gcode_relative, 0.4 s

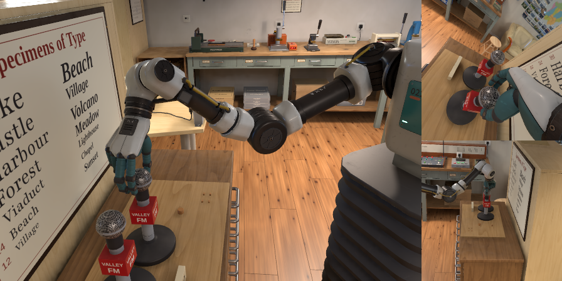R 639 -218 213, 0 -1 -100, 66 75 -1, 55, tips 15 12 125, 23 82 126, 6 81 126, -10 40 66, -21 39 60. Base. Camera 717 385 597, -35 -82 -45, -92 40 -3

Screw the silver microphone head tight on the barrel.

G91 G1 X-0.7 Y0.3 Z0.3 A0.2 B0.2 C10.2 S47.3
M100 (thumb) 0.1 -2.5 0.0
M100 (index) 0.0 -6.3 0.0
M100 (middle) 0.0 -7.6 0.0
